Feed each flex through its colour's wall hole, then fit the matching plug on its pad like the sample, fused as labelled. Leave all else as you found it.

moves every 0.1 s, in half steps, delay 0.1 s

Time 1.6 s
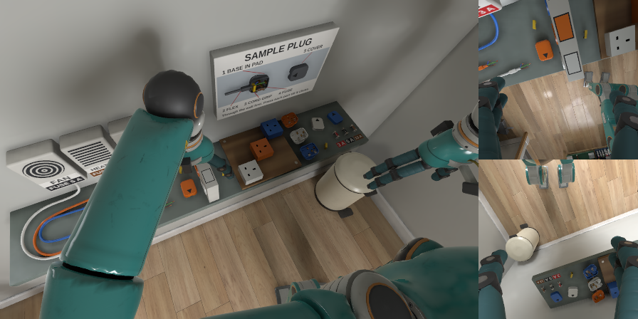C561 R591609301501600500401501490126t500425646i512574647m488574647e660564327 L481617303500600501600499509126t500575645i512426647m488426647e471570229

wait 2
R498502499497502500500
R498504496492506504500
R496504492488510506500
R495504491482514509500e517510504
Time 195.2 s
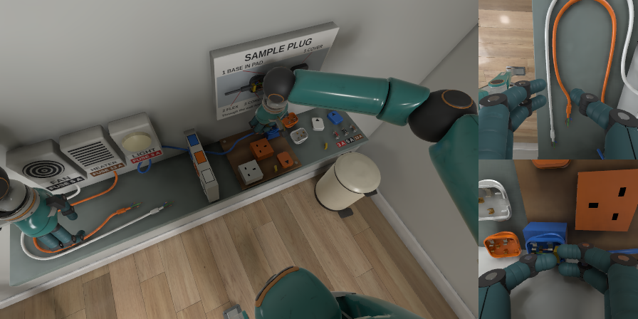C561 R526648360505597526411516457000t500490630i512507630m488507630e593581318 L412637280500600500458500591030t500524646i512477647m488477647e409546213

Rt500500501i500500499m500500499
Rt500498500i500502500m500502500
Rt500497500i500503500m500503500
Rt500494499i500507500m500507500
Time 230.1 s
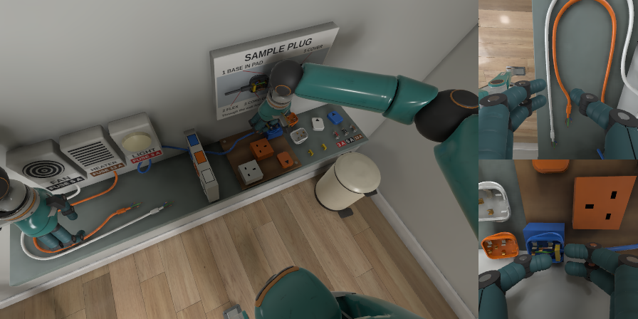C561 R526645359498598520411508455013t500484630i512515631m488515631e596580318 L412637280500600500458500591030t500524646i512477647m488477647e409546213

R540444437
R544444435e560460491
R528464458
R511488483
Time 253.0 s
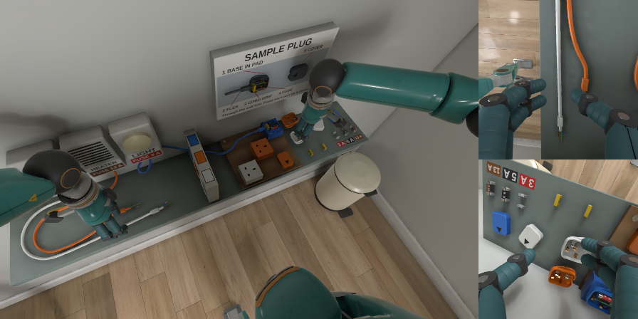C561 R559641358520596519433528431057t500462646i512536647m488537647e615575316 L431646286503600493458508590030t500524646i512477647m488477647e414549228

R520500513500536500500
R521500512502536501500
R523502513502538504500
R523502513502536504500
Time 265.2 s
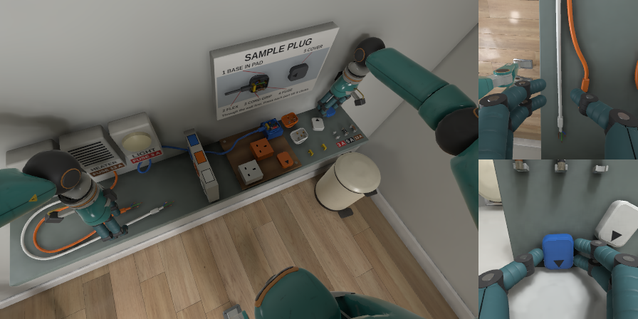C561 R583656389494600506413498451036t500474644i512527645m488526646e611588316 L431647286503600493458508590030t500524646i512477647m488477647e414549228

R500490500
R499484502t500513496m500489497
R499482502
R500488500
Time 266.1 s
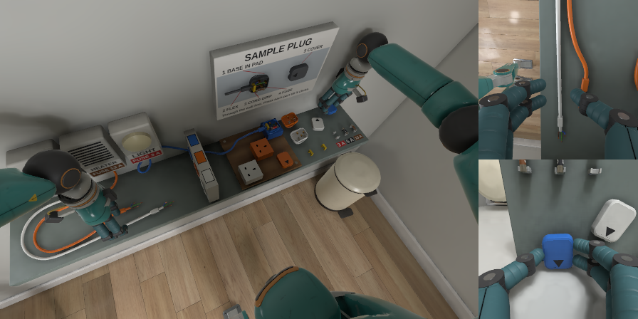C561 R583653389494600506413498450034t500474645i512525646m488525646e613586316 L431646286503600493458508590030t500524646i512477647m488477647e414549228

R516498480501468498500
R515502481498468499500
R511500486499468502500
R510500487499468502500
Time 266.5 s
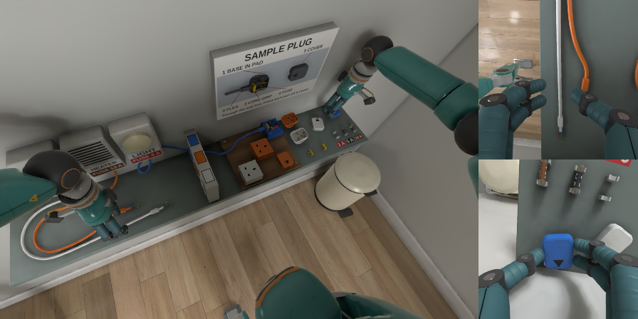C561 R586653385494600505426499433034t500474645i512525646m488525646e618585314 L431646285503600493458508590030t500524646i512477647m488477647e414549228

R509502489500468500500
R509500492500468500500
R509502492500468500500
R506502492500468500500
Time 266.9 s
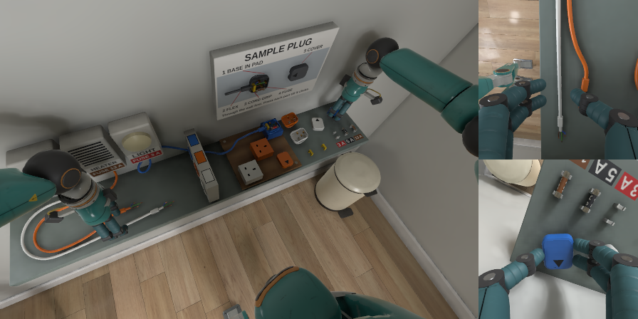C561 R588653383492600503446498416034t500474645i512525646m488525646e622585313 L431646286503600493458508590030t500524646i512477647m488477647e414549228

R506506492500474500500
R507508495500480500500
R504512498500488500500
R500514500
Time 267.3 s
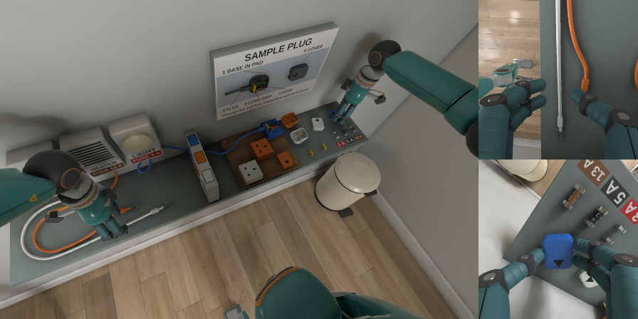C561 R589654381492600502461499408034t500474645i512525646m488525646e624586312 L431646286503600493458508590030t500524646i512477647m488477647e414549228

R500510500
Rt500510497i500492498m500492498
Rt500503499i500497499m500497499
Rt500499500i500501500m500501500
R500502500t500498500i500502500m500502500
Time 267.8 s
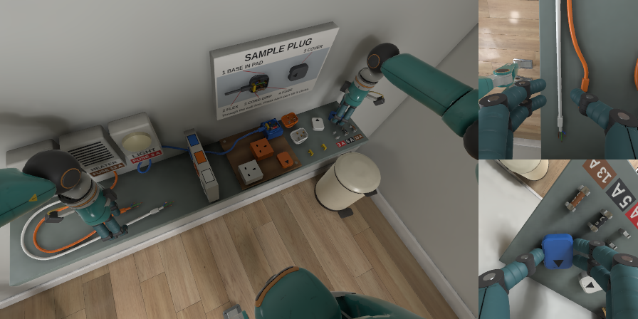C561 R589656381492600502463499407035t500473645i512526646m488525646e623587312 L431646286503600493458508590030t500524646i512477647m488477647e414549228

Rt500497500i500504500m500503500
Rt500497500i500504500m500504500
hold
hold
R500496500
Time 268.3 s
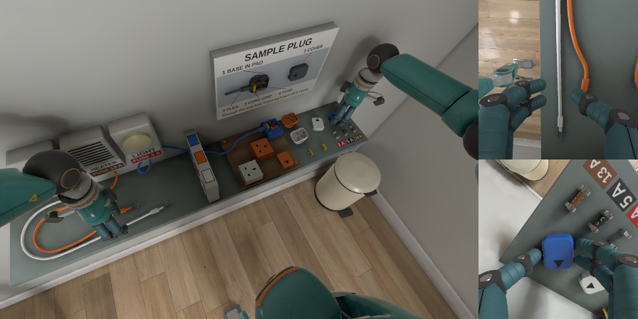C561 R589656381492600502463499407043t500470645i512530646m488530646e623587312 L431646286503600493458508590030t500524646i512477647m488477647e414549228

R500478500
R500462500500502500500t500495500i500504500m500504500
R500470500500516500500t500493501i500506501m500506501
R498488499500530500500e503486500
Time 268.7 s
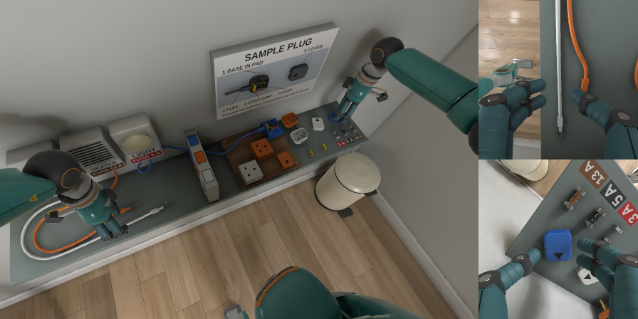C561 R589651381492600502461499408047t500467645i512532646m488532646e624585312 L431646286503600493458508590030t500524646i512477647m488477647e414549228

R500498500500538500500m500504500e503490500
R500496500500538500500
R500502500498538499500
R499498502500538500500
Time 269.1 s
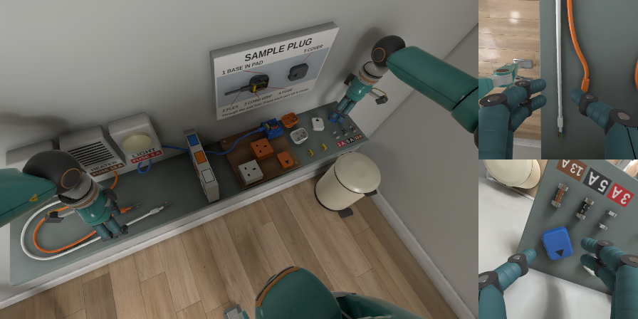C561 R589650381493600504435498424056t500463646i512536647m488536646e625583312 L431647286503600492458508590030t500524646i512477647m488477647e414549228

R498498499500538500500
R501498498500538500500
R500498500500538500500
R499498502500538500500
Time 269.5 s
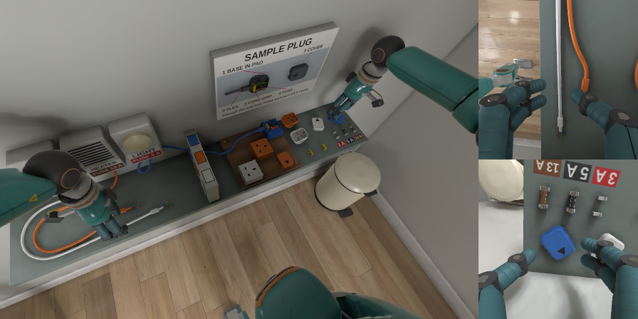C561 R589650381494600505418498443057t500463646i512536647m488537646e625583311 L431646286503600493458508590030t500524646i512477647m488477647e414549228

R498498499500538500500
R498498499500538500500
R500498500500538500500
R500498500500538500500
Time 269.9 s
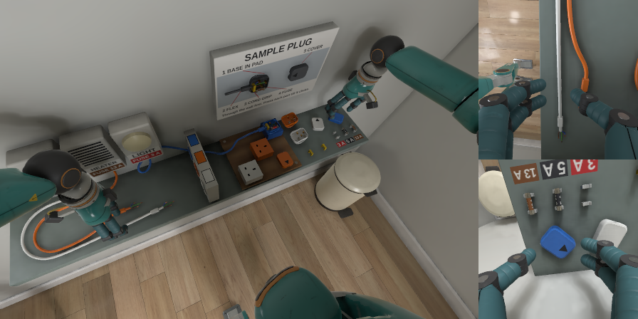C561 R589649381496600506405498469057t500463646i512536647m488537646e626583311 L431646286503600493458508590030t500524646i512477647m488477647e414549228

R498498499500538500500
R498498499500538500500e499492502
R499498502499538502500
R499496502499538502500
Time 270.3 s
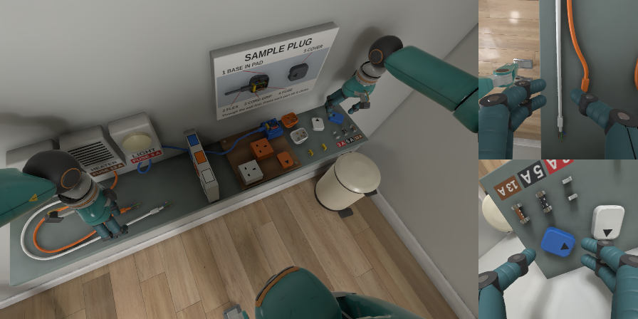C561 R589649381498600507400498497057t500463646i512536647m488537646e626582311 L431646286503600493458508590030t500524646i512477647m488477647e414549228

R498496499500538500500
R498496499500538500500
R500498500500538500500
R500498500500536500500
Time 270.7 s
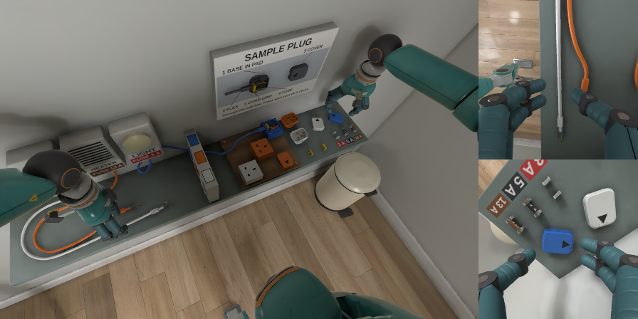C561 R589648381499600507404497529057t500463646i512536647m488537646e625582312 L431646286503600493458508590030t500524646i512477647m488477647e414549228

R500498500500522500500
R500500500500508500500
hold
R500500500
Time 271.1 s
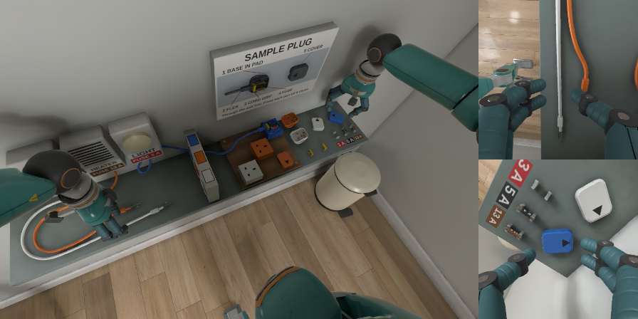C561 R589648381500600507408497539057t500463646i512536647m488537646e625582312 L431646286503600493458508590030t500524646i512477647m488477647e414549228

R500502500
R500516500500498500500
R500532500
R500534500
R500526500
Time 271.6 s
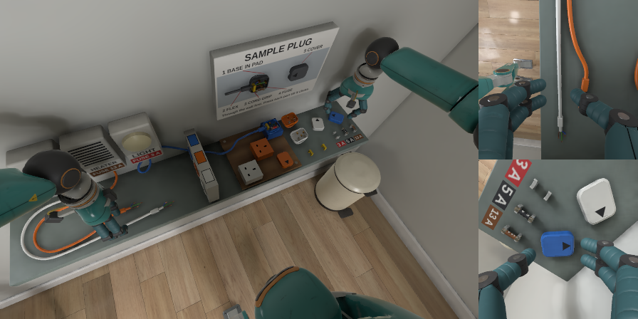C561 R589651381500600507408497538057t500463646i512536647m488537646e624583312 L431646286503600493458508590030t500524646i512477647m488477647e414549228

R500520500501498498500
R500516500
R500510500500500500500
Ri500501500
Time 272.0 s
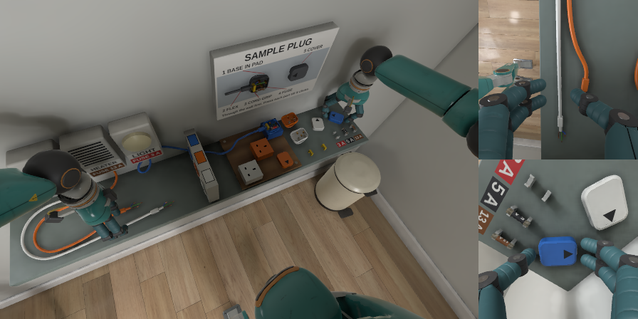C561 R589656381501600507407498537057t500463646i512536646m488537646e624586312 L431646286503600493458508590030t500524646i512477647m488477647e414549228

hold
Rt500499500
hold
R500504500i500502500
hold
R500504500497500500500
R500506500496500502500t500504500i500497501m500496500
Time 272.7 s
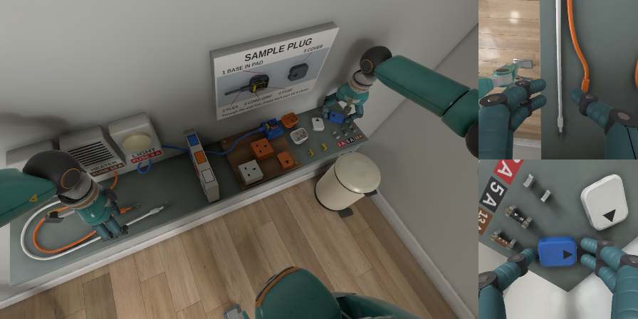C561 R589656381500600507407498538057t500462645i512536646m488537646e623586312 L431647285503600493458508590030t500524646i512477647m488477647e414549228

R500506500496500502500t500507500i500494500m500493500
Rt500506499i500496500m500496500
Rt500513498i500490499m500492499
R500504500t500517496i500487498m500489498
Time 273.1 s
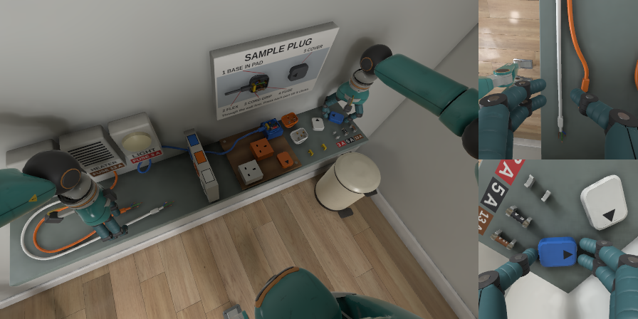C561 R589656381500600504407498538050t500466645i512534646m488532646e622586312 L431646285503600493458508590030t500524646i512477647m488477647e414549228

R500498500i500487498m500489498
R501488498t500514497i500487498m500486497
R500472500
R500460500
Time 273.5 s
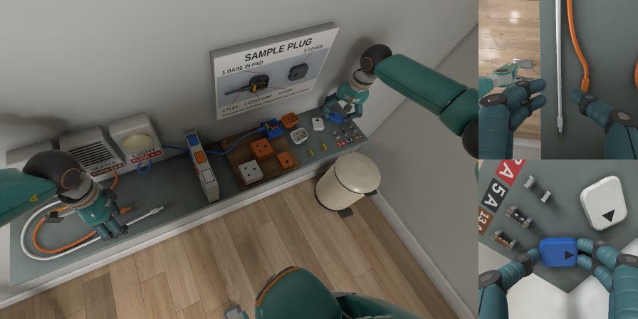C561 R589656381500600504407498538043t500470645i512530646m488531646e622586312 L431647286503600493458508590030t500524646i512477647m488477647e414549228

R500474500t500515496i500489498
R502492501e502488501
hold
hold
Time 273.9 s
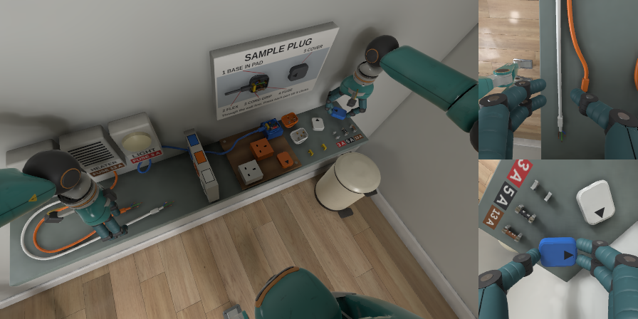C561 R589650381500600504407498538043t500470645i512530646m488530646e623582313 L431647286503600493458508590030t500524646i512477647m488477647e414549228

R472492481503488500500
R446486462504474501500
R432482457504468501500
R427482460506466499500
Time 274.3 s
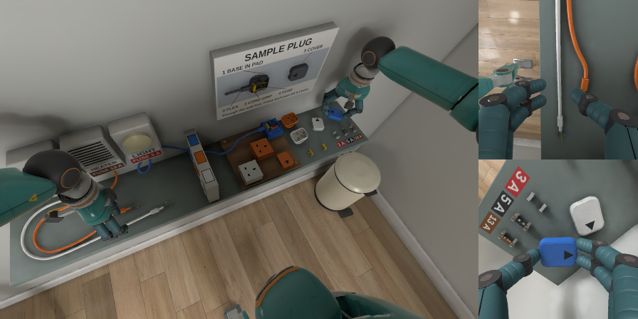C561 R583648377499600506404497529043t500470645i512530646m488530646e625581312 L431646286503600493458508590030t500524646i512477647m488477647e414549228

R423480465506466499500
R421482468504466501500
R420482472504466501500
R419482474504464501500e467492512
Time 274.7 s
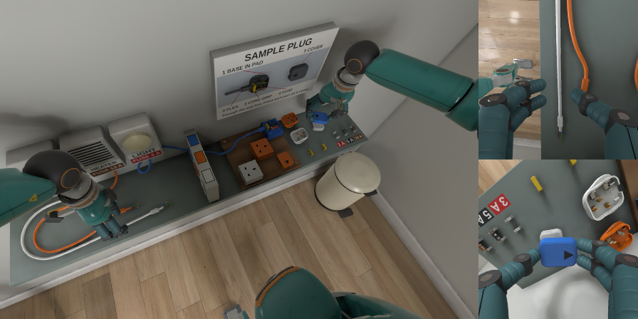C561 R565644369497599510400497501043t500470645i512530646m488530646e622580313 L431646286503600493458508590030t500524646i512477647m488477647e414549228

R419484474504466501500e464492513
R420484472504466501500e463496512
R421486471504466501500e461498510
R423486472506466502500
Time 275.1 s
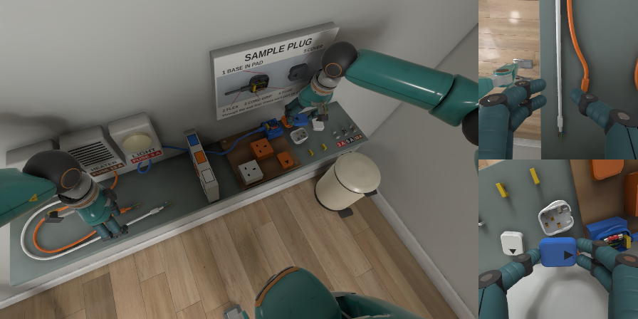C561 R549641363494599513403497478043t500470645i512530646m488530646e616579315 L431646286503600493458508590030t500524646i512477647m488477647e414549228

R430492476504470501500
R441498484504476501500
R460510499503484500500
R476520511
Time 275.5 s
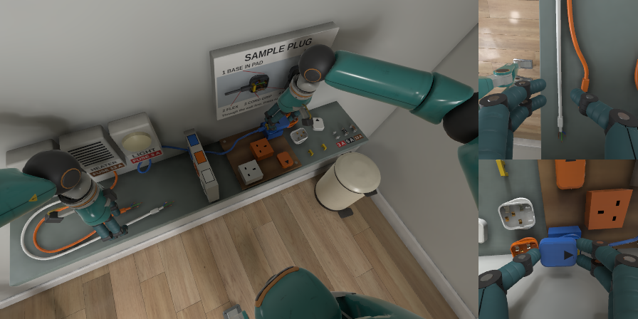C561 R534639358490598515410498457043t500470645i512530646m488530646e607579317 L431646286503600493458508590030t500524646i512477647m488477647e414549228

R489516511500498500500
hold
hold
hold
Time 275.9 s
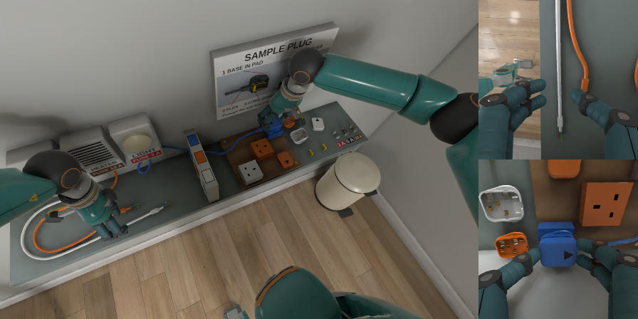C561 R531641360490598515411498453043t500470645i512530646m488530646e604581318 L431646286503600493458508590030t500524646i512477647m488477647e414549228

R500506503501498498500
R499510507
R498510506
R499510504
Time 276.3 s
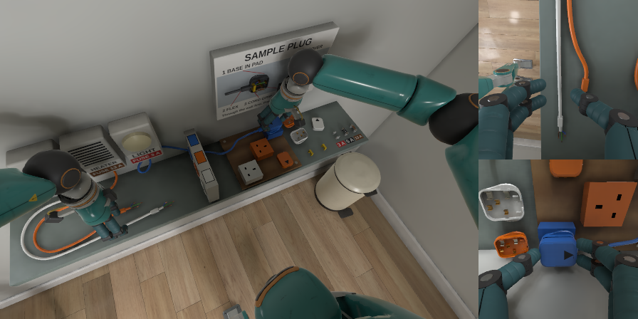C561 R531642361491598515412499453043t500470645i512530646m488530646e603581318 L431646286503600493458508590030t500524646i512477647m488477647e414549228

R499512502
R500512500
hold
hold
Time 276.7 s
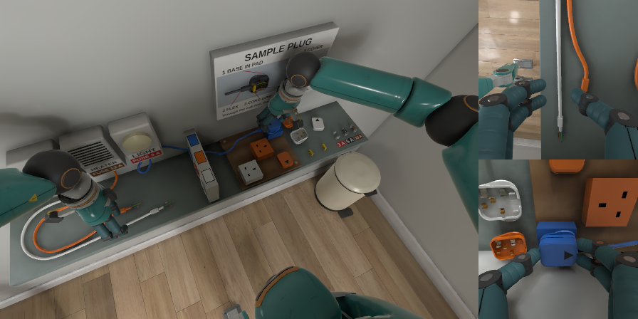C561 R530645361490598515412499453043t500470645i512530646m488530646e602583318 L431646286503600493458508590030t500524646i512477647m488477647e414549228

hold
Rt500508498i500494499m500494499
Rt500499500i500499500m500499500
Rt500498500i500502500m500502500
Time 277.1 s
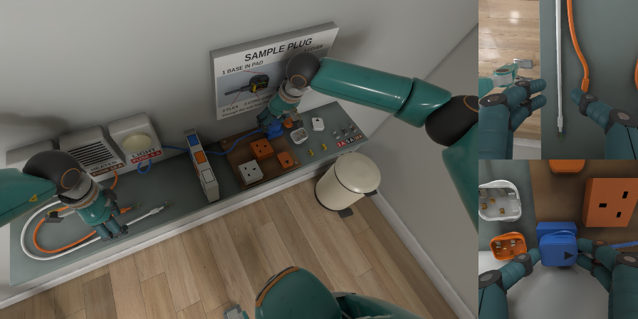C561 R530645361491598515412499453043t500470645i512530646m488530646e602583318 L431646286503600493458508590030t500524646i512477647m488477647e414549228

Rt500497500i500503500m500503500
Rt500497500i500504500m500504500
Rt500498500
hold
